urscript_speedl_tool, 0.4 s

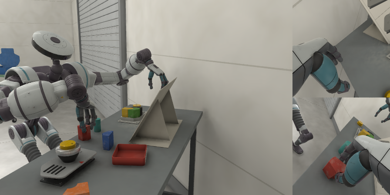R -291 409 1140, 0 100 1, 24 -1 97, 27, tips 21 32 153, 30 82 154, 6 78 153. L 76 322 1727, 1 100 0, -87 0 49, 67, tips 21 -14 153, 30 -102 155, 6 -101 154. Base. Camera 474, 0 22 97, 100 0 0

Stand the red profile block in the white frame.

speedl(in_tool([-0.003, 0.013, -0.084, 0.02, 0.01, -0.09]), a=5) # right
rq_move(228) # right
set_thumb([0.000, 0.000, 0.000]) # right
set_index([0.000, 0.000, 0.000]) # right
set_middle([0.000, -0.002, 0.000]) # right
speedl(in_tool([0.000, 0.000, 0.000, 0.00, 0.00, 0.00]), a=5) # left
rq_move(111) # left
set_thumb([0.000, 0.000, 0.000]) # left
set_index([0.000, 0.000, 0.000]) # left
set_middle([0.000, 0.000, 0.000]) # left
set_base([0.000, 0.000, 0.000])
